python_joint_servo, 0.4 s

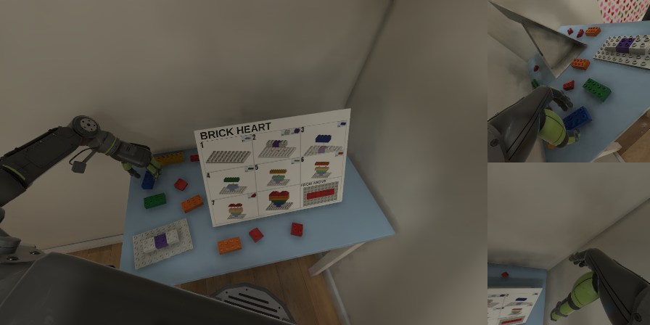R joints 109 17 -59 64 -117 104 -141, 585 -109 550, -1 0 -100, 100 0 -1, 96, tips 15 -12 123, 21 106 124, 4 106 125, -13 107 122, -28 104 102. L joints 21 65 -32 72 109 -71 -92, 400 436 37, 1 0 -100, -25 97 0, 44, tips 15 -17 124, 24 -76 125, 6 -77 125, -10 -40 66, -22 -39 59. Torso joints 471. Base. Camera 95 21 651, 58 15 -80, 25 -97 0
right.servo_j([1.897, 0.292, -1.031, 1.125, -2.050, 1.816, -2.454])
right.gripper.move(0.096)
right.move_thumb(0.015, -0.012, 0.123)
right.move_index(0.021, 0.106, 0.124)
right.move_middle(0.004, 0.106, 0.125)
right.move_ring(-0.013, 0.107, 0.122)
right.move_little(-0.028, 0.104, 0.102)
left.servo_j([0.362, 1.131, -0.563, 1.252, 1.898, -1.238, -1.599])
left.gripper.move(0.044)
left.move_thumb(0.015, -0.017, 0.124)
left.move_index(0.024, -0.076, 0.125)
left.move_middle(0.006, -0.077, 0.125)
left.move_ring(-0.010, -0.040, 0.066)
left.move_little(-0.022, -0.039, 0.059)
torso.move(0.471)
base.move(0.000, 0.000, 0.000)

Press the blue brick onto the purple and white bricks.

left.servo_j([0.358, 1.097, -0.568, 1.206, 1.884, -1.228, -1.637])
left.gripper.move(0.041)
left.move_thumb(0.015, -0.018, 0.124)
left.move_index(0.024, -0.075, 0.125)
left.move_middle(0.006, -0.075, 0.125)
left.move_ring(-0.010, -0.040, 0.067)
left.move_little(-0.021, -0.039, 0.059)
